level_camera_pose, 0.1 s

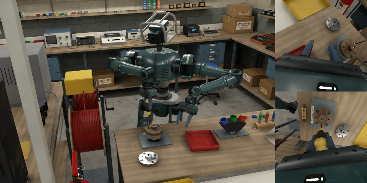R 40 717 1358, 0 100 0, 55 0 -83, 29. L 232 802 1296, -43 71 -56, -79 0 61, 50. Base. Camera 962, -1 42 91, 100 3 0
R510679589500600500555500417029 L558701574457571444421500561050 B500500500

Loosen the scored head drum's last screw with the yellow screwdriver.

R510680589500600500590500455000
